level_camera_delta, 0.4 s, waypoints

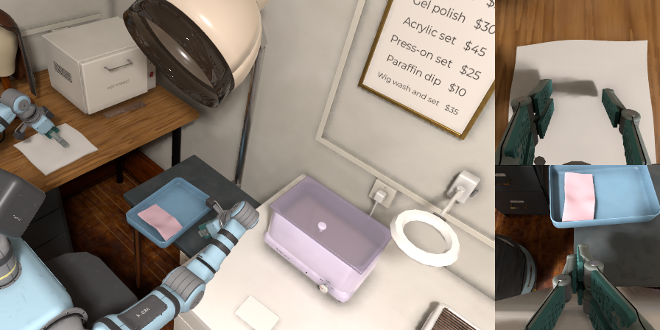R 5 1003 808, -43 82 38, 66 0 75, 0. L -526 960 1126, 25 88 41, 76 8 -64, 61. Camera 1780, 9 66 75, 99 -14 0

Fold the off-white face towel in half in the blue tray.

L500511501500500500500
